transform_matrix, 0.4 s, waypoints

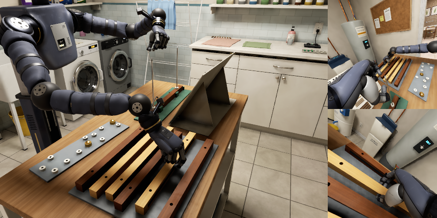R 702 -433 37, 0 0 -100, 95 -31 0, 22, tips 15 28 124, 24 65 126, 6 65 125, -10 40 61, -21 39 55. L 555 -28 304, -25 -45 -85, -55 79 -26, 19, tips 17 -23 106, 17 -71 108, 6 -43 74, -10 -40 66, -21 -39 60. Base. Camera 780 -1036 550, -15 88 -46, 99 16 -1
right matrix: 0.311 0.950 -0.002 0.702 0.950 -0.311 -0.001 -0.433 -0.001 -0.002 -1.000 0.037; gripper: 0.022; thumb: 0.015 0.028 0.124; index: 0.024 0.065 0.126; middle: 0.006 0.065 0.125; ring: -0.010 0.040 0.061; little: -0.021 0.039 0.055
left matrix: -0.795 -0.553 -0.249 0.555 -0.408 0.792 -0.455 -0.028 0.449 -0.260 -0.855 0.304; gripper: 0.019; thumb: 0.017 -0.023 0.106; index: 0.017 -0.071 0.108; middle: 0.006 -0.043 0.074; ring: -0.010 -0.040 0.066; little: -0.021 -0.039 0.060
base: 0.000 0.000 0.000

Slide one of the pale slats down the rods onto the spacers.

right matrix: 0.311 0.951 -0.003 0.702 0.951 -0.311 -0.001 -0.433 -0.002 -0.002 -1.000 0.049; gripper: 0.007; thumb: 0.020 0.067 0.106; index: 0.021 0.044 0.118; middle: 0.005 0.047 0.117; ring: -0.010 0.040 0.059; little: -0.020 0.038 0.054
left middle: 0.006 -0.044 0.073
